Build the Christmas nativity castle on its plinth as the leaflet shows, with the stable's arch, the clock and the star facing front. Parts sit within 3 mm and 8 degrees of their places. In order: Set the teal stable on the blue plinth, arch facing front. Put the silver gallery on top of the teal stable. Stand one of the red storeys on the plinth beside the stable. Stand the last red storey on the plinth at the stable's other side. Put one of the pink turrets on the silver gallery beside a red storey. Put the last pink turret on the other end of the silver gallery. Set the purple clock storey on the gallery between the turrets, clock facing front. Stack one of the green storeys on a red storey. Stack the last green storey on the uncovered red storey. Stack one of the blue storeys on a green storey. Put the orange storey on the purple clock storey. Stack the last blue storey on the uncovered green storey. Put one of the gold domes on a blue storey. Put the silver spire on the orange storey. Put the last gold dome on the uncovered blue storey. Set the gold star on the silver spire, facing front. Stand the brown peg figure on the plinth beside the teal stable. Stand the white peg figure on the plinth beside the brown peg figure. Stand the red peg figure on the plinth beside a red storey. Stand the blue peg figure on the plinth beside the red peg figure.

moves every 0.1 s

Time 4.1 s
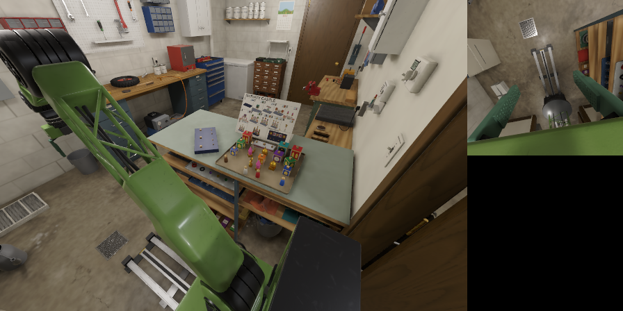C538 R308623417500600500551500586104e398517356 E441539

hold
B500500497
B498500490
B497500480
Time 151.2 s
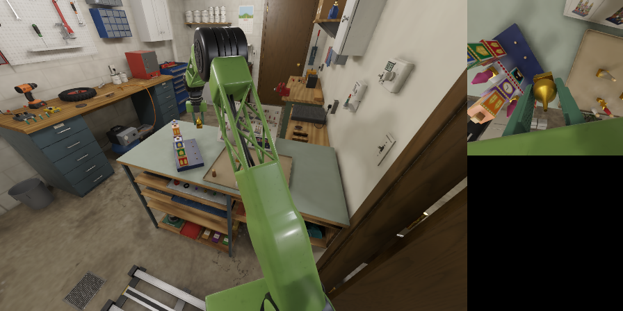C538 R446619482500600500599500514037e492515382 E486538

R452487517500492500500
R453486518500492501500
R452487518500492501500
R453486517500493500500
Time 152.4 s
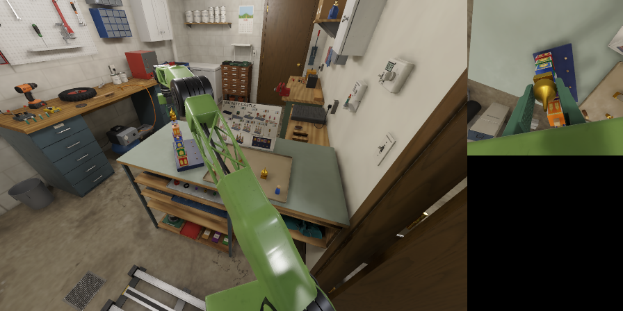C538 R405614496500600500593500536037e465547397 E486538

hold
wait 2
R501504500
R501507501
R501508501
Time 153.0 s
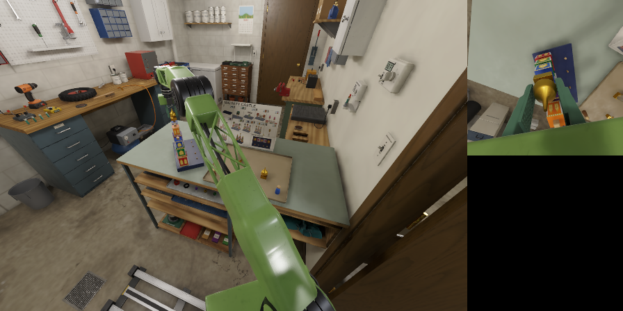C538 R406615496500600500593500536037e465547398 E486538

R500508500
R500508500
R500507500
R500504500
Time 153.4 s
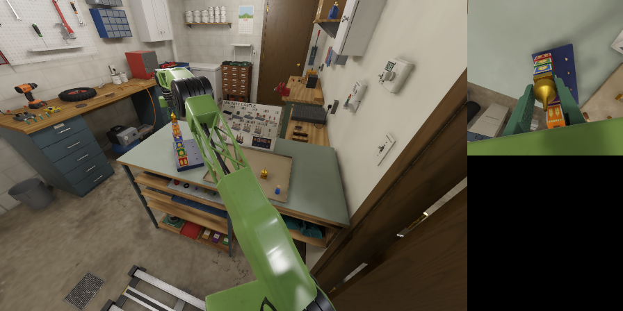C538 R406618497500600500593500536037e465548398 E486538

hold
hold
R500500500500500500514
hold
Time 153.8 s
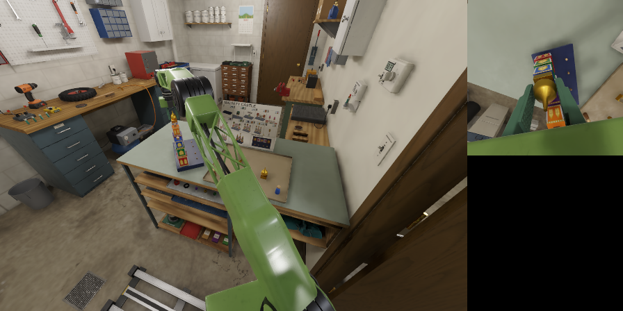C538 R406619497500600500593500536040e465548398 E486538

hold
hold
hold
hold
R500495500
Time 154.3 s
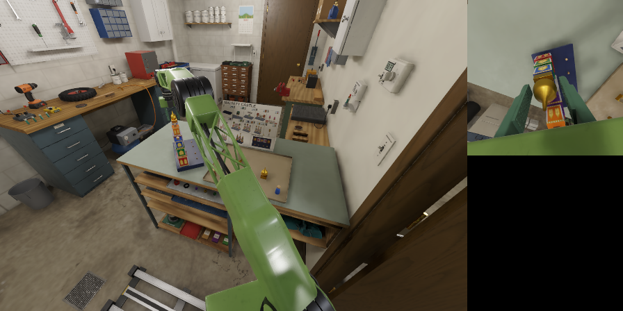C538 R406618497500600500593500536051e465547398 E486538

R500484500
R504470498500501500500
R509459494500502500500
R519461487500505500500
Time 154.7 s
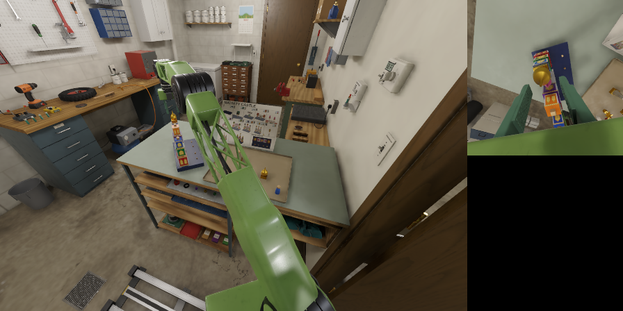C538 R409605495499600500594500533051e467544396 E486538

R530476480500508500500
R538494476500510499497
R541510474500511499500
R541522475500511500500
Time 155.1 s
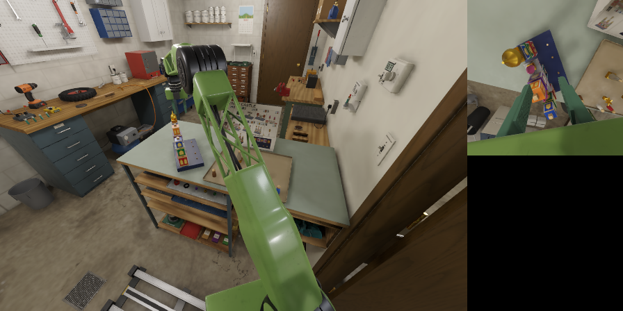C538 R425605485500600500598500519048e478524386 E486538

R542525476500510500500
R543525477499510500500
R544525479499510500500
R545524481500510500500
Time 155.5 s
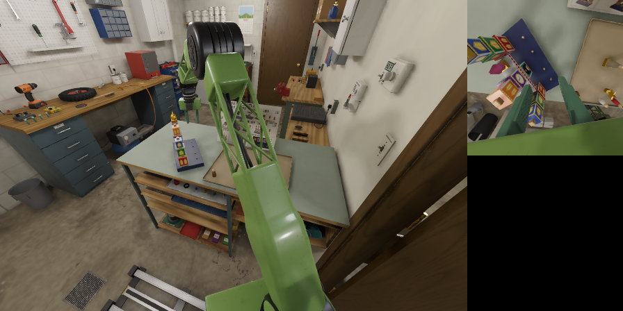C538 R444616475500600500600500504048e489512378 E486538

R546523482500509500500
R548522484500509500500
R549522486500509499500
R548521486499508499500
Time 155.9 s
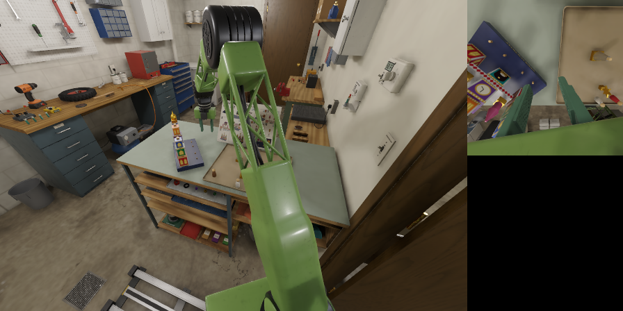C538 R465626468500600500599500490048e500505375 E486538

R549520487499508500500
R550520489500508500500
R550520489500508500500
R550520490500508499500
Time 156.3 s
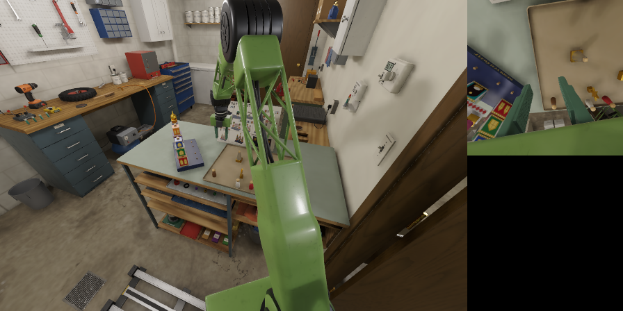C538 R483633464499600500598501480048e510502374 E486538

R551520490500508499500
R549520489500507500500
R545522490500507500500
R536523493500506500500
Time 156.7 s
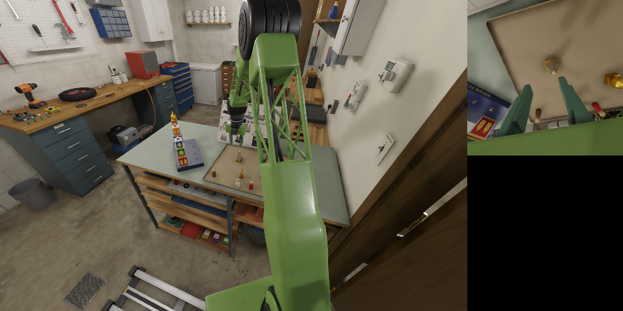C538 R506644459500600500595501467048e521501376 E486538

R520522496
R507519499
R501511500499500499500
hold
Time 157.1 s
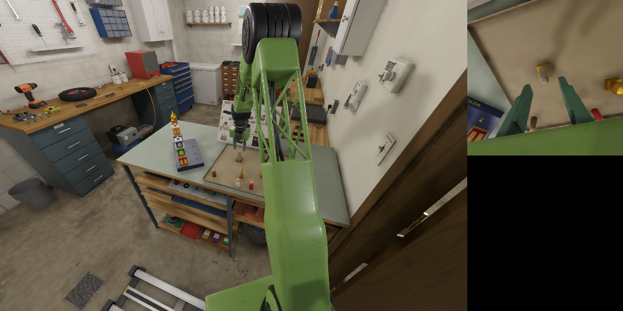C538 R510651458500600500594500466048e523504379 E486538

hold
hold
hold
R500508500
R500516500
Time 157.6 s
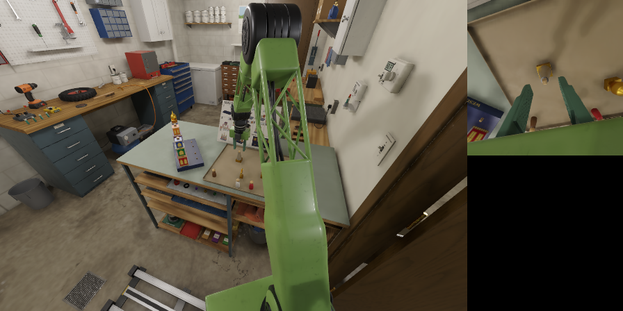C538 R510651459500600500594500466048e523504380 E486538

R500521500
R500521499
R500522500
R500522500
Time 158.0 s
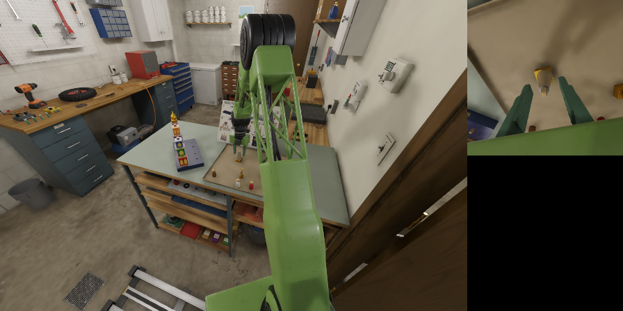C538 R510661458500600500594500466048e522509385 E486538

R500522500
R500522500
R500520500
R500515499
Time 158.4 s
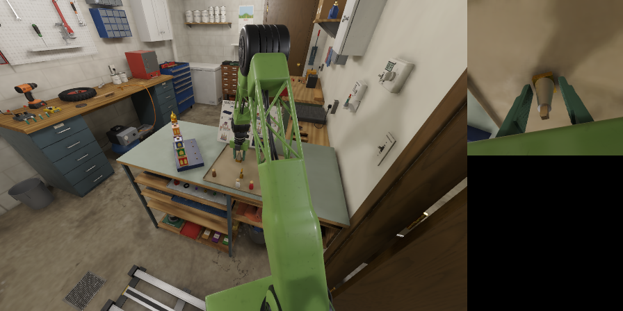C538 R510670458500600500594500466048e521514390 E486538

R500509500
hold
hold
R500500500500501500460
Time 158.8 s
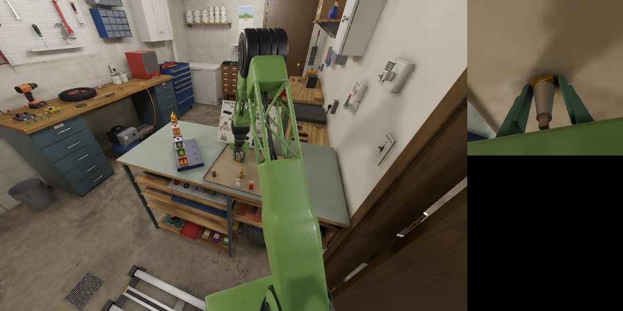C538 R510672458500600500594500466048e521515392 E486538

R500500500500501500460
R500500500500500500460
R500499500500500500464
R500498500
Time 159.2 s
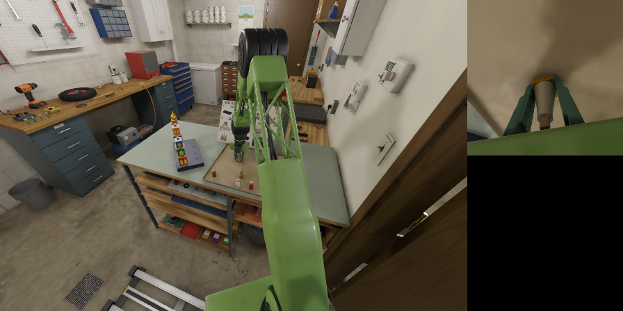C538 R510672458500600500594500465035e521515392 E486538

R500491500
R500484500
R500478500
R500477500
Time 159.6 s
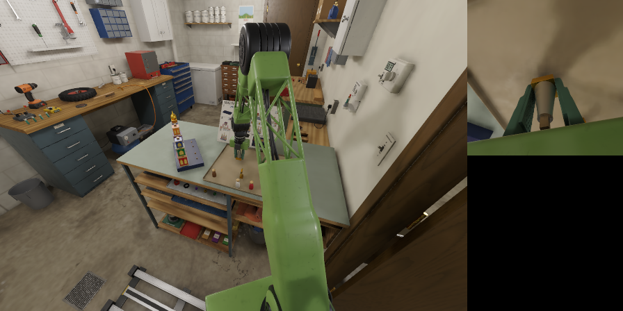C538 R510666458500600500594500465035e522512388 E486538

R500485500
R500495500
hold
R500500500
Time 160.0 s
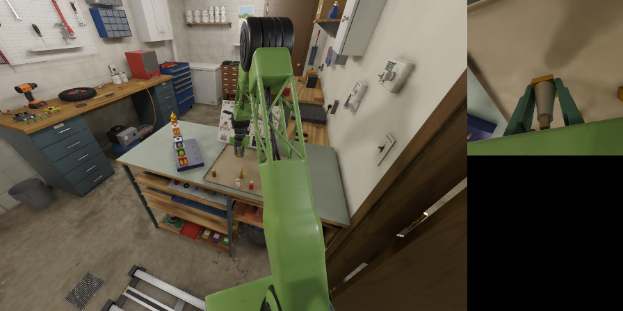C538 R510662458500600500594500465035e522510386 E486538

R499498500500499500500
R492493503500497500500
R483486506500495500500
R473477509501492500500
